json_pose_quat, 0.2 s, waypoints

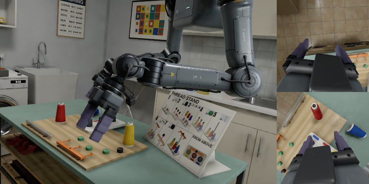R 444 -380 983, 55 -7 -83, -13 -99 0, 74. L 427 333 1037, 44 18 -88, 39 -92 0, 94. Base. Camera 419 979 1280, -18 -97 -19, -98 16 10
{"right": {"position": [0.444, -0.380, 0.983], "rotation": [0.017, 0.955, -0.062, 0.289], "gripper": 0.074}, "left": {"position": [0.427, 0.333, 1.037], "rotation": [0.048, -0.950, -0.193, -0.242], "gripper": 0.094}, "base": [0.000, 0.000, 0.000]}

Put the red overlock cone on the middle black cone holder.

{"right": {"position": [0.495, -0.379, 0.983], "rotation": [0.017, 0.958, -0.060, 0.281]}}
